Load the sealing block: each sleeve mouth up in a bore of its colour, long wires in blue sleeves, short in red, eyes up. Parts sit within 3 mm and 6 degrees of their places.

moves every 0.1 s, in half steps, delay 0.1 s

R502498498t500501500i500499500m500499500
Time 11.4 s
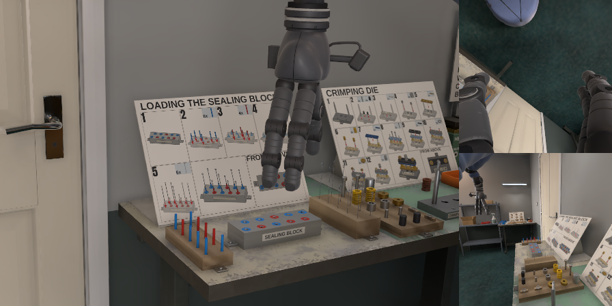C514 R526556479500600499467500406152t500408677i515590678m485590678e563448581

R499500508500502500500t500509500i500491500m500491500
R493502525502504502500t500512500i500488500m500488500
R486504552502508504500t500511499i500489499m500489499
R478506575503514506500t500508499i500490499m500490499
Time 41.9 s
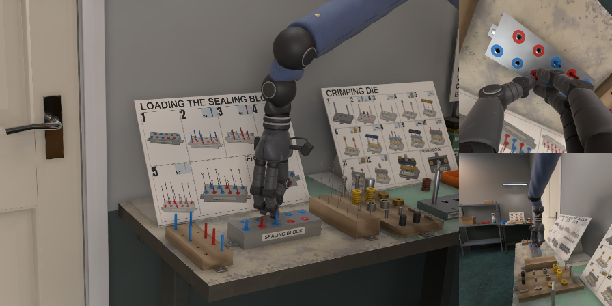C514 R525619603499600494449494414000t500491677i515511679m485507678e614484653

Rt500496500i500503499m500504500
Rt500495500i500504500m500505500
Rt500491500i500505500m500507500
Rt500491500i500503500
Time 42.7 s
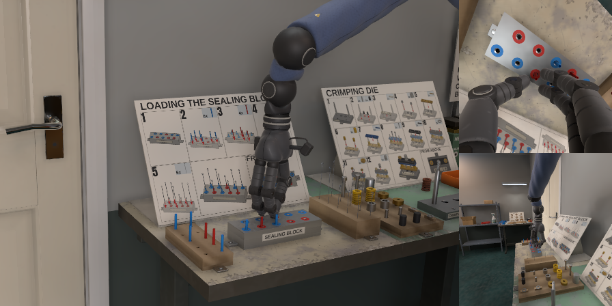C514 R525619603499600494449494414015t500479676i515517678m485516678e614484653

R493454495t500502500
R464454486t500503500e483482474
R433466477e455492455
R412480471e438504446
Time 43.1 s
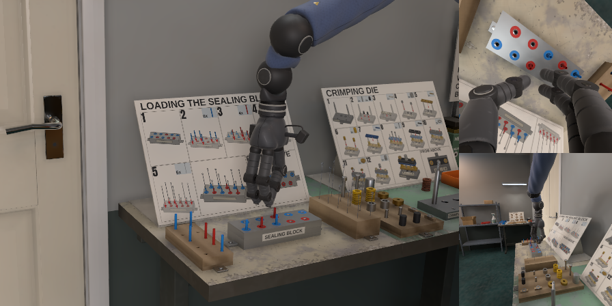C514 R520612602498600494450494414013t500481676i515517678m485516678e614480651

R406488470500500500500e432514445
R404494470e431520441
R404496470498500502500e431526439
R404498470e431530435
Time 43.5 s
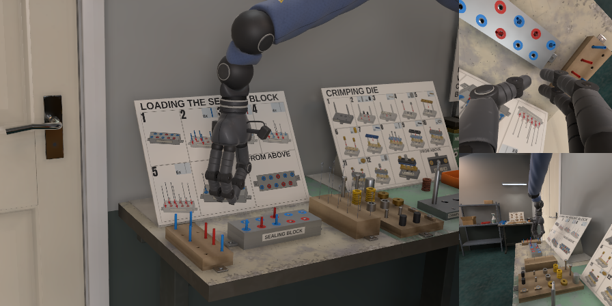C514 R499610596499600493450494414013t500481676i515517678m485516678e600481638

R406502470e430532431
R410506472500500502500e434536431
R419510473e440540434
R440522480e452542451
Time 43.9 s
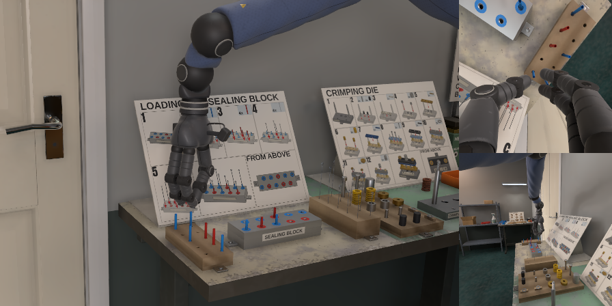C514 R477611589500600492450493414013t500481676i515517678m485516678e582489619

R460530486e466540469
R481532494e481534488
R496528498500502502500e488528497
R502516498
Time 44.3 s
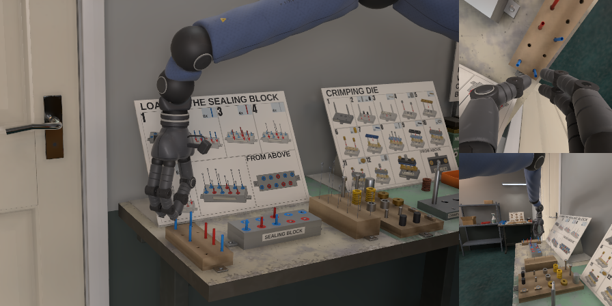C514 R471617588499600492449493414013t500481676i515517678m485516678e578494615

hold
hold
hold
R502500498t500503500i500497500m500497500
